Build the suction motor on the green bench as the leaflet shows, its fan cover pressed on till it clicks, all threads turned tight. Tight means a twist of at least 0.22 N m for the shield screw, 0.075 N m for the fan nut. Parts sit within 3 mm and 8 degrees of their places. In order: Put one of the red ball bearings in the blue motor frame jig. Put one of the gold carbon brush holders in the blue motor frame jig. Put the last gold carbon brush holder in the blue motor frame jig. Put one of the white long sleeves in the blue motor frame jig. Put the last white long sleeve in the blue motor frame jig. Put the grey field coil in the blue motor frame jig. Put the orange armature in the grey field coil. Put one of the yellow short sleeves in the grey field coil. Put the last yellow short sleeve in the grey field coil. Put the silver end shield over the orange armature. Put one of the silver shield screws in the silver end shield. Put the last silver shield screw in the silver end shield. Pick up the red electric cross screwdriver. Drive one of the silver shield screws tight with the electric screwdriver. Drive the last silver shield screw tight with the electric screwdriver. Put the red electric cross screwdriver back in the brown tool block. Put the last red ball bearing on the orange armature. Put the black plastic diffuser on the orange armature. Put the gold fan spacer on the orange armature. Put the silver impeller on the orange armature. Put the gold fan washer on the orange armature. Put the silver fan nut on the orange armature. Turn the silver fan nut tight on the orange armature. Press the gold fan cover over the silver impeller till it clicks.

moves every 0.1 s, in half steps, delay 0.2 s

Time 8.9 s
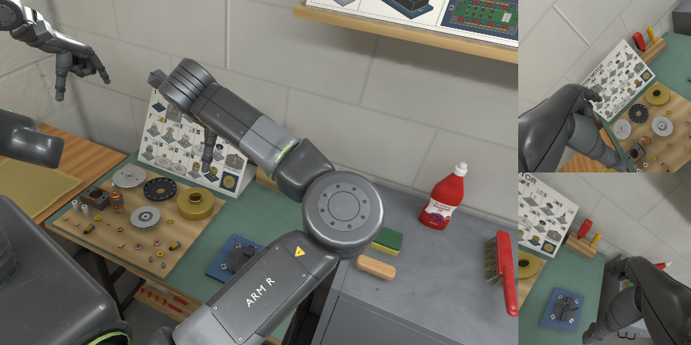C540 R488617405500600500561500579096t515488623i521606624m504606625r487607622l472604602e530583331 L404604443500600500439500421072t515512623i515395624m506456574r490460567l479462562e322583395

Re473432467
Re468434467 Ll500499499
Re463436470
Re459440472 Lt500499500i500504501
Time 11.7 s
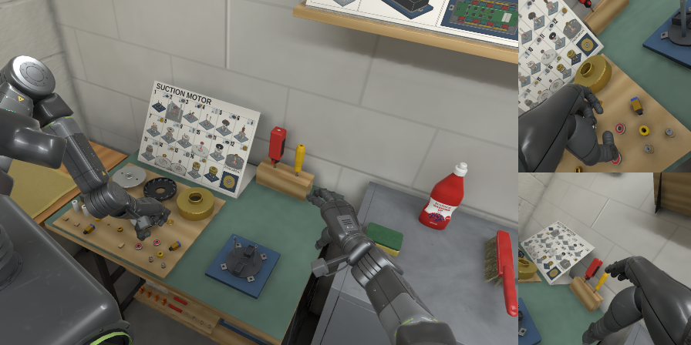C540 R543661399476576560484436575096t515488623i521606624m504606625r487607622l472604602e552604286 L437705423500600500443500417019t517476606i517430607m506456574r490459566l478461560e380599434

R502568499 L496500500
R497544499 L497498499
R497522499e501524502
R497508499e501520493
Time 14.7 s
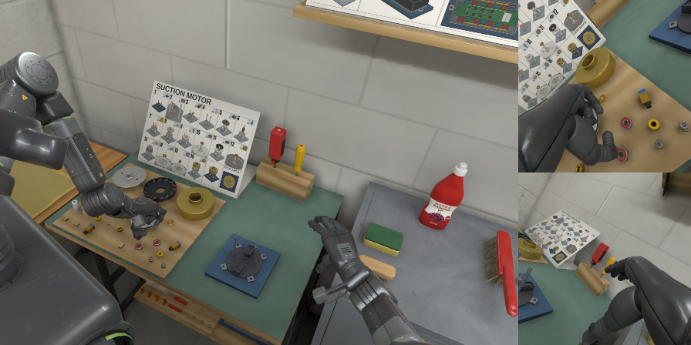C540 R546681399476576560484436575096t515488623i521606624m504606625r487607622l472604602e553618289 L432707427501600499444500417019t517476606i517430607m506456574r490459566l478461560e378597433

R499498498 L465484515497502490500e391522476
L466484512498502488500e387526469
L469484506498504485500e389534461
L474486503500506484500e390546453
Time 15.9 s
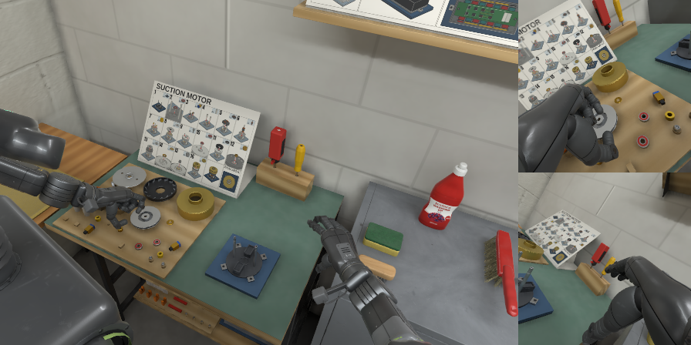C540 R546681399476576560484436575096t515488623i521606624m504606625r487607622l472604602e553618289 L421699430531595498439518423019t517476606i517430607m506456574r490459566l478461560e322620409

L507492492505504488500e480542463
L506492494504502491500e487532473
L505494497503500494500
hold
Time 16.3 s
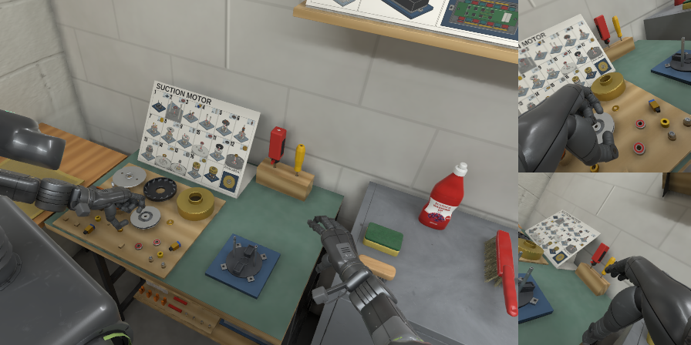C540 R546681399476576560484436575096t515488623i521606624m504606625r487607622l472604602e553618289 L423697428540592500438527426019t517476606i517430607m506456574r490459566l478461560e316630400

L502498499499500498500
hold
hold
hold
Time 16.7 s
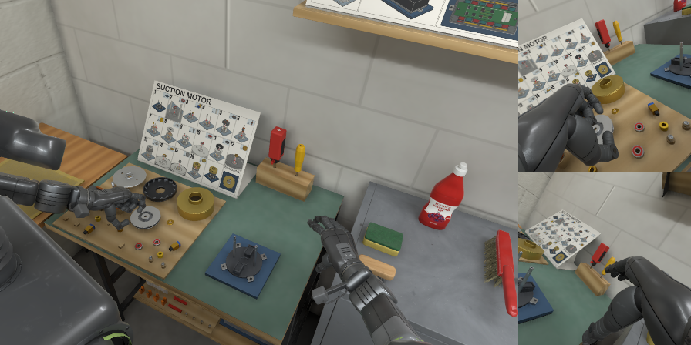C540 R546681399476576560484436575096t515488623i521606624m504606625r487607622l472604602e553618289 L423696428542591501439529427019t517476606i517430607m506456574r490459566l478461560e315633398

hold
hold
L502500499
hold
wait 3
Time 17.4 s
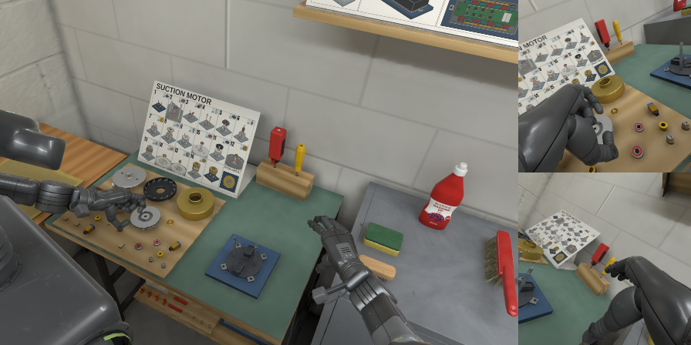C540 R546681399476576560484436575096t515488623i521606624m504606625r487607622l472604602e553618289 L423697428542591501439529427019t517476606i517430607m506456574r490459566l478461560e315633398

hold
L500500500
L501502502500498500500
L499502503498494501500
L500504504498492501500
L502506504496492502500e504516500
L504510503496492502500
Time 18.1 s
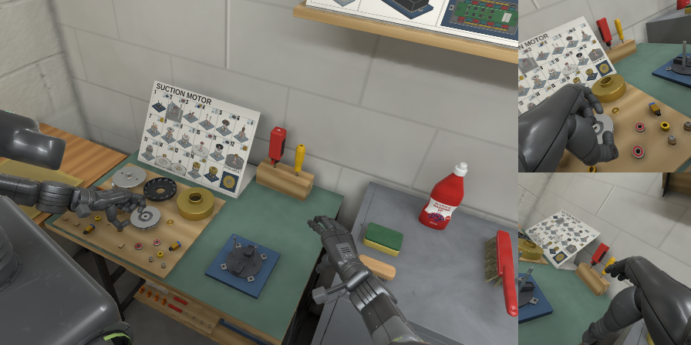C540 R546681399476576560484436575096t515488623i521606624m504606625r487607622l472604602e553618289 L423697429542591501440529425019t517476606i517430607m506456574r490459566l478461560e315634398

L505510502496492505500
L505512502496490505500
L508512502495490503500e512524505
L511516499493490504500e514526508
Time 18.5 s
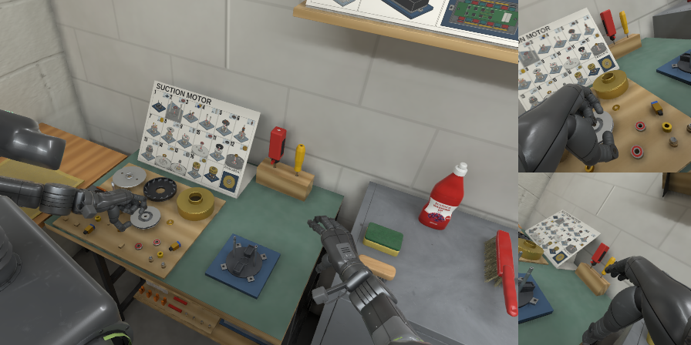C540 R546681399476576560484436575096t515488623i521606624m504606625r487607622l472604602e553618289 L424699429540592501444525421019t517476606i517430607m506456574r490459566l478461560e316637398

L514516497494490506500e518526513
L518516495494492506500e522528515
L521514493493494508500e524526519
L524516489493496508500e528526521
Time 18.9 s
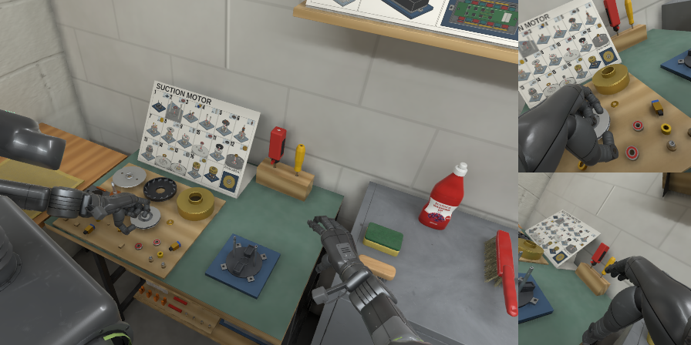C540 R546681399476576560484436575096t515488623i521606624m504606625r487607622l472604602e553618289 L426703429537593500449520416019t517476606i517430607m506456574r490459566l478461560e319642400

L525512488494496510500e532524526
L525512486494498510500e535522526
L525510486495500512500e534516529
L524510485496502514500e535512531
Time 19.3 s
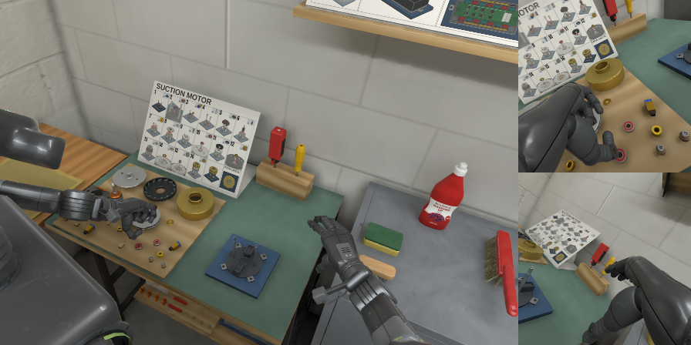C540 R546681399476576560484436575096t515488623i521606624m504606625r487607622l472604602e553618289 L431706427531595497451513414019t517476606i517430607m506456574r490459566l478461560e325648404

L523508487499502514500e539508533
L519506489501504513500e538504532
L517502489501504513500e536498533
L513502491502504515500e535496531
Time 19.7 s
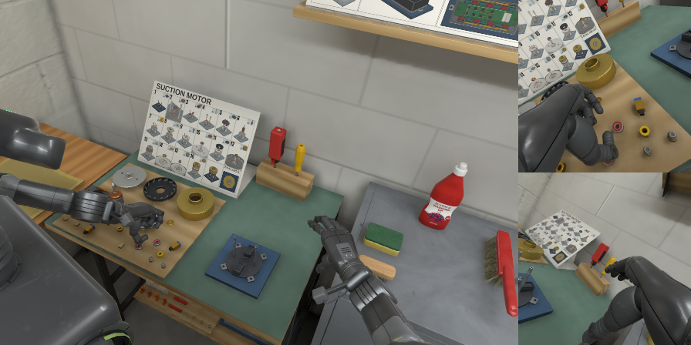C540 R546681399476576560484436575096t515488623i521606624m504606625r487607622l472604602e553618289 L435708424523597495449507414019t517476606i517430607m506456574r490459566l478461560e332651410

L510500492502504517500e537492530
L507500496504504516500e531492527
L504498498505504513500e528486526
L502496499504504511500
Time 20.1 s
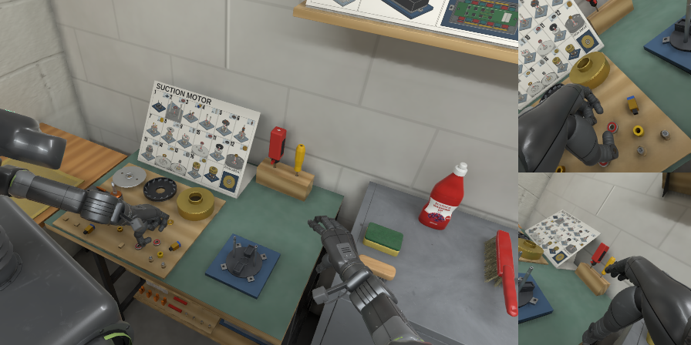C540 R546681399476576560484436575096t515488623i521606624m504606625r487607622l472604602e553618289 L437709423512599495446503416019t517476606i517430607m506456574r490459566l478461560e339650416

L500496500504502511500e521490518
L498498501503502510500
L499496503504502507500e517488514
L498496501503502505500e510490510
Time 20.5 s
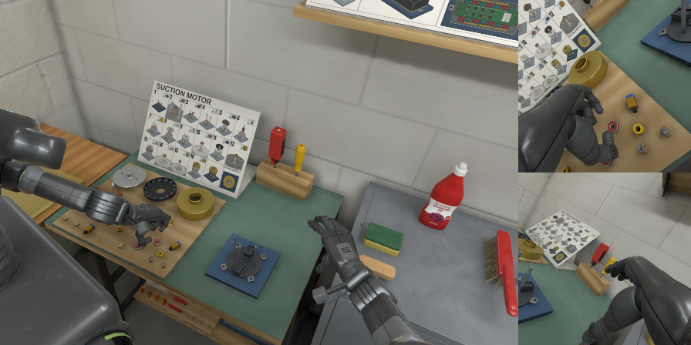C540 R546681399476576560484436575096t515488623i521606624m504606625r487607622l472604602e553618289 L437709423504600498444501417019t517476606i517430607m506456574r490459566l478461560e344648420

Le508492507
L499498498501500502500
hold
hold
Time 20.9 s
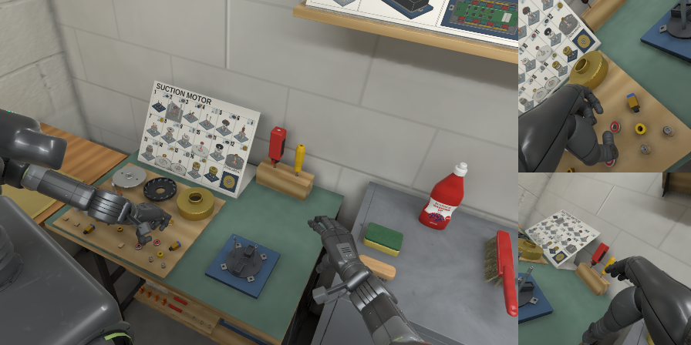C540 R546681399476576560484436575096t515488623i521606624m504606625r487607622l472604602e553618289 L437709423500600500444500417019t517476606i517430607m506456574r490459566l478461560e347646422

hold
L498508501
L497518504
L497532504
L499540503
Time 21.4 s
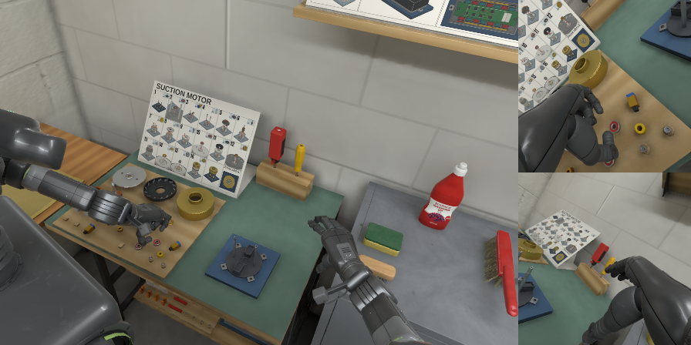C540 R546681399476576560484436575096t515488623i521606624m504606625r487607622l472604602e553618289 L437710423500600500444500417019t517476606i517430607m506456574r490459566l478461560e347646422

L500536500
L499526498
L499514498500500500500
hold
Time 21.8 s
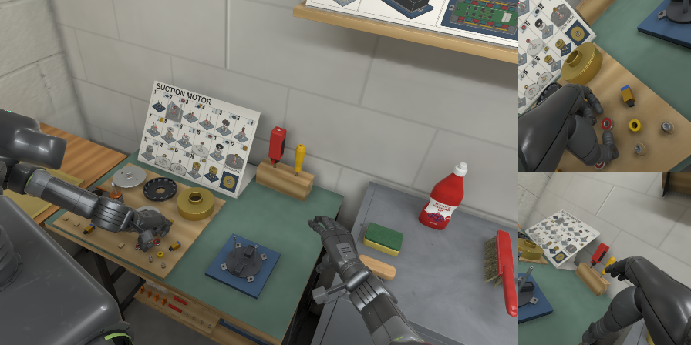C540 R546681399476576560484436575096t515488623i521606624m504606625r487607622l472604602e553618289 L437717424500600500444500417019t517476606i517430607m506456574r490459566l478461560e347649421

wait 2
Li500499501
Lt499501501
hold
Li499499502
hold
L497504499t500496500i500504501
hold
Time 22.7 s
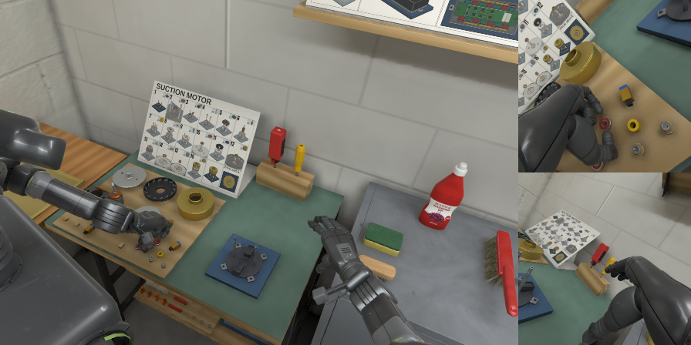C540 R546681399476576560484436575096t515488623i521606624m504606625r487607622l472604602e553618289 L437718424500600500444500417019t517477606i517430607m506456574r490459566l478461560e348650421

Lt501495500i501505501
Li501504500
Li501504500
Lt500498500i500504500
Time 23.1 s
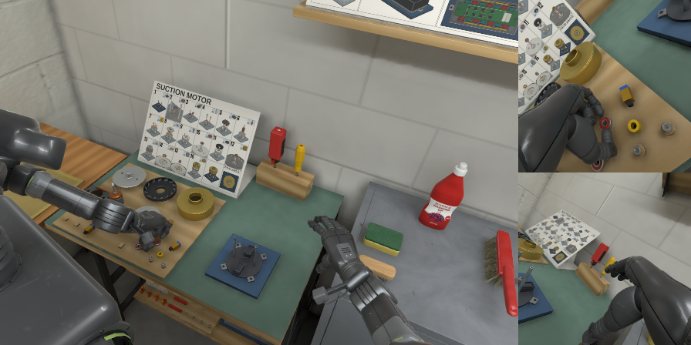C540 R546681399476576560484436575096t515488623i521606624m504606625r487607622l472604602e553618289 L437718424500600500444501417013t517473606i518434607m506456574r490459566l478461560e348650421

Lt500497500i500504501
Lt500497500i500504501
Lt501500500i500500501
Lt500498499i500502499m500500498r500500498l501500498
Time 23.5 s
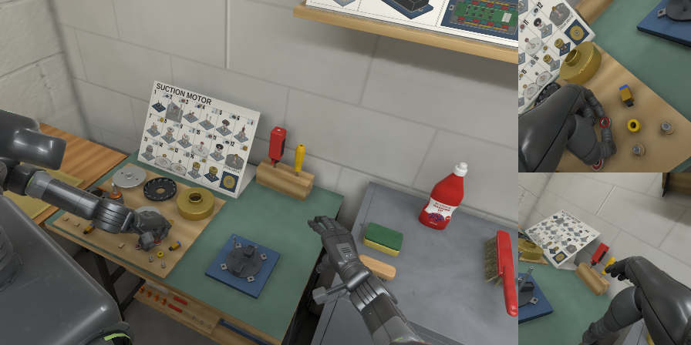C540 R546681399476576560484436575096t515488623i521606624m504606625r487607622l472604602e553618289 L437718424500600500444500417009t517471606i518438607m506456574r490459566l478461560e348650421

Lt501497498i501503498m500500497r500500497
Lm500500497l501500497
Lt500496499i500505499m500500497r500500497l501500497
Li500505499m500500497r500500497
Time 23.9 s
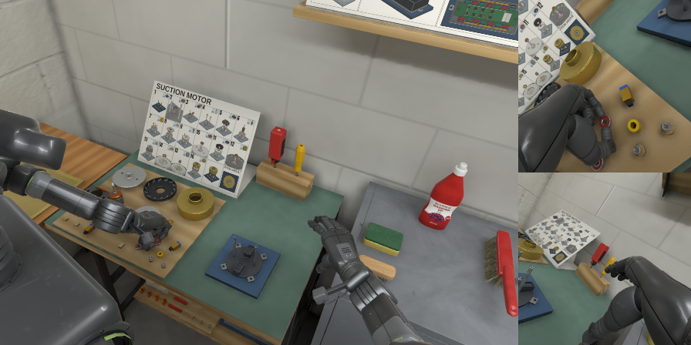C540 R546681399476576560484436575096t515488623i521606624m504606625r487607622l472604602e553618289 L437718424500600500444501417007t518469606i518438607m506456572r490459564l479461558e348650421

Lt499497499m500500497r500500497l501500498
Lm500500497r500500497l500500498
hold
L496502497m500500497r500499497l500500498
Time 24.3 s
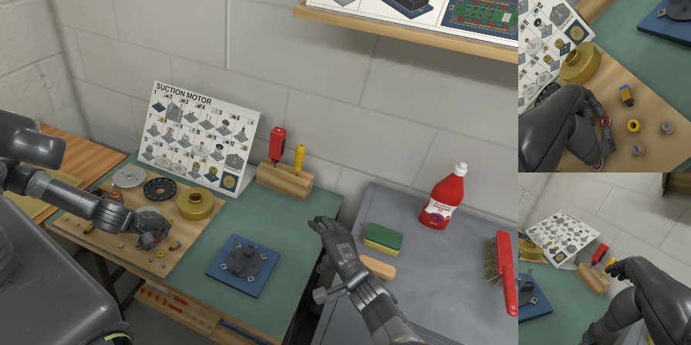C540 R546681399476576560484436575096t515488623i521606624m504606625r487607622l472604602e553618289 L437718424500600500444501417007t518469606i518438607m506456568r490460561l479461555e348650421

L496490497
L499474498m500500497r500499498l500499498
L510444497
L520422496500502500500m500499498r499499498
L536420491500510500500
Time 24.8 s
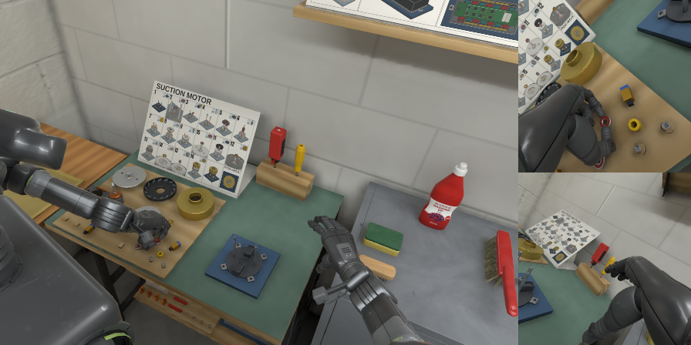C540 R546681399476576560484436575096t515488623i521606624m504606625r487607622l472604602e553618289 L437716424500600500444500417007t518469606i518438608m507456565r490459558l479460553e347649421

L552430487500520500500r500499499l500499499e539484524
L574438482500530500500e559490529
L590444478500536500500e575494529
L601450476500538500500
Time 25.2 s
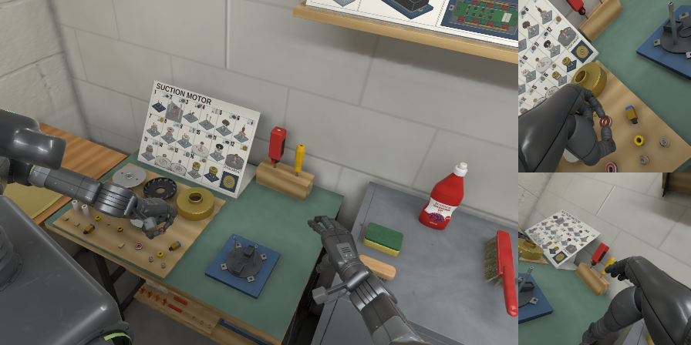C540 R546681399476576560484436575096t515488623i521606624m504606625r487607622l472604602e553618289 L444702423500600500439500421007t517469606i518438608m506455563r490458556l478459551e352646425

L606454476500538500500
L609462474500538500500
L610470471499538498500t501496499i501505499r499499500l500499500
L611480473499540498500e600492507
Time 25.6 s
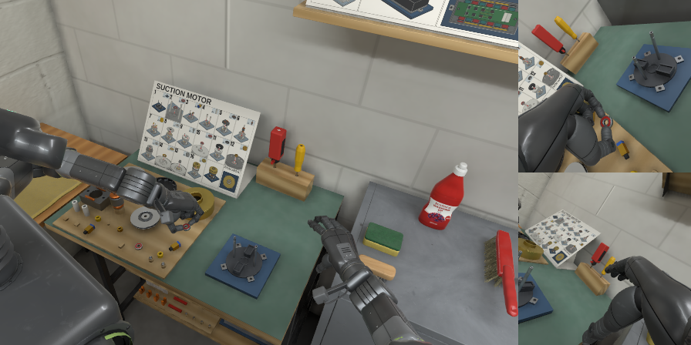C540 R546681399476576560484436575096t515488623i521606624m504606625r487607622l472604602e553618289 L463692418500600500421500439006t517468606i518439607m506455563r490458556l478459551e369645430

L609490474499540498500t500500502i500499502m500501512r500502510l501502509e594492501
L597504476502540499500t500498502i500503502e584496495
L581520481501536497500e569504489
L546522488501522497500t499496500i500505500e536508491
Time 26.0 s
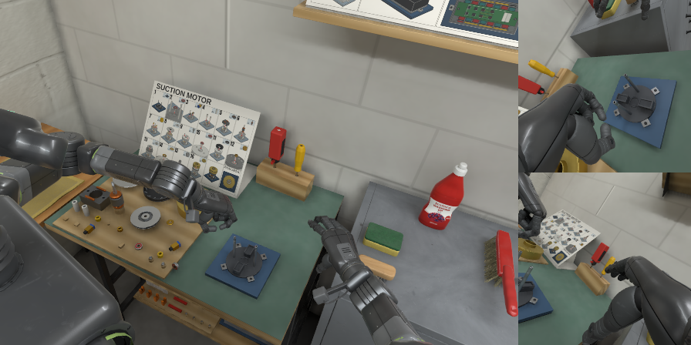C540 R546681399476576560484436575096t515488623i521606624m504606625r487607622l472604602e553618289 L486688413499600500407499463000t518465605i519444606m507456565r490458558l478459553e389644432

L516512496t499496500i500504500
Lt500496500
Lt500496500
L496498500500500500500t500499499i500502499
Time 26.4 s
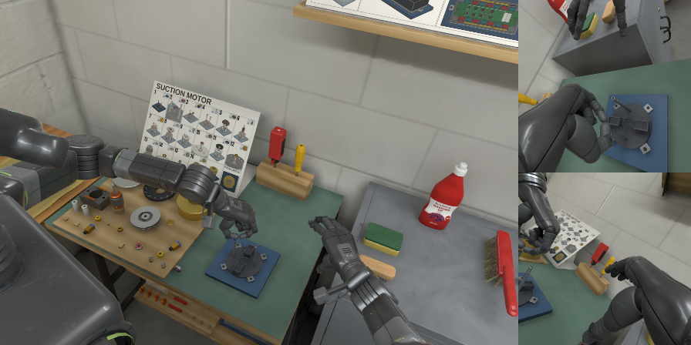C540 R547681399476576560484436575096t515488623i521606624m504606625r487607622l472604602e553618289 L497691410500600500402500480000t517462607i519448608m507456574r490459566l479461560e398645430

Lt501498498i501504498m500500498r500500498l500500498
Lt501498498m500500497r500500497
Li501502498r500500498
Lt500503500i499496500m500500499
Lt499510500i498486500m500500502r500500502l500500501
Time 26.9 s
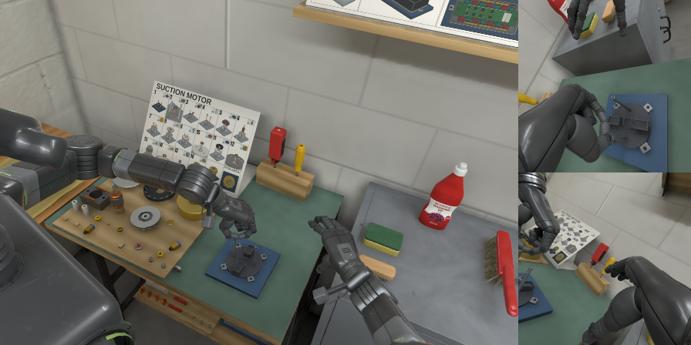C540 R547681399476576560484436575096t515488623i521606624m504606625r487607622l472604602e553618289 L497691410500600500402500479000t518460607i519449608m507456572r490459564l479461558e398645430

Lt499514500i497482500
Lt499513500i498485500r500500502
Ll500500501
hold
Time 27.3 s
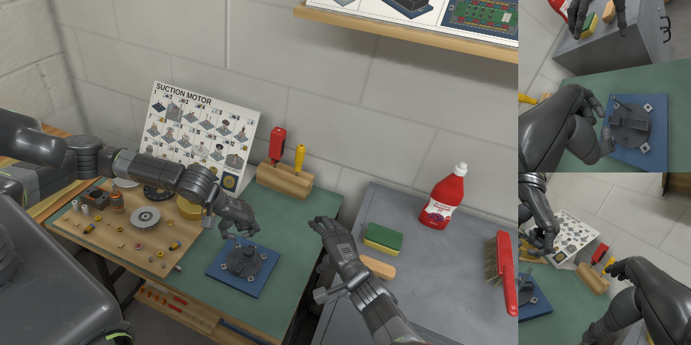C540 R546681399476576560484436575096t515488623i521606624m504606625r487607622l472604602e553618289 L497691410500600500402500479011t517471606i517434608m507456573r490460565l478461559e398645430

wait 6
L496496500
hold
hold
L497498499
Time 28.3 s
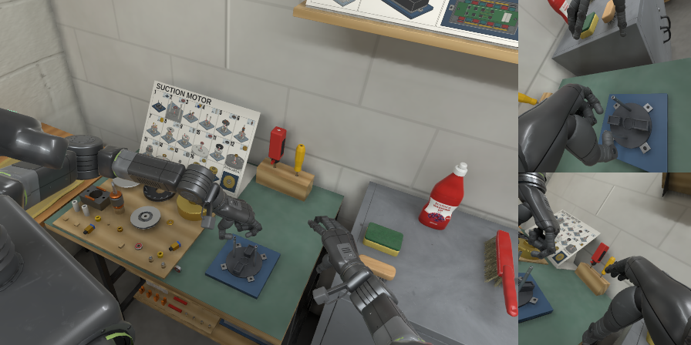C540 R546681399476576560484436575096t515488623i521606624m504606625r487607622l472604602e553618289 L497691410500600500402500479018t516476606i517430608m507456574r490460566l478461560e398645430

hold
L495498498500498500500t500503500i500497500
L485496497500490500500t499506500i499494499
L469494494500482500500t499506500
L452494492500472500500t500504500
L442494491500464500500i500499500
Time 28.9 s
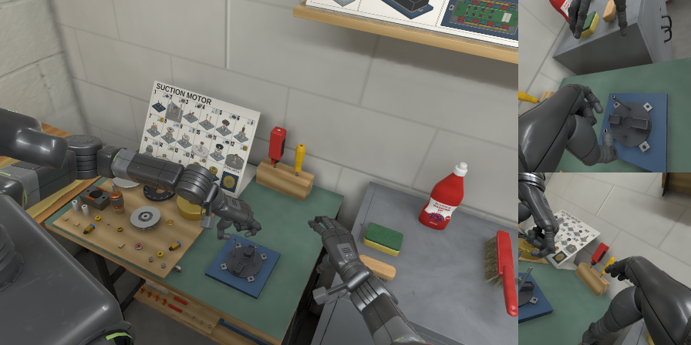C540 R547681399476576560484436575096t515488623i521606624m504606625r487607622l472604602e553618289 L496691410500600500403500477022t516479606i517427608m507456574r490460566l478461560e397645430

L438494491500460500500
L438496491500460500500
L438502491500460500500
L438508491500460500500
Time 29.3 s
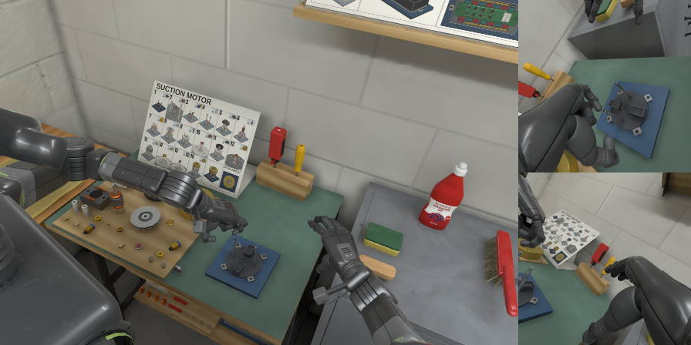C540 R546681399476576560484436575096t515488623i521606624m504606625r487607622l472604602e553618289 L486690409500600500410500456028t516483606i516424607m507456574r490460566l478461560e391647431

L438516491500460500500
L438524491501460502500e482520492
L440530490501460502500e484522491
L441534489501460502500
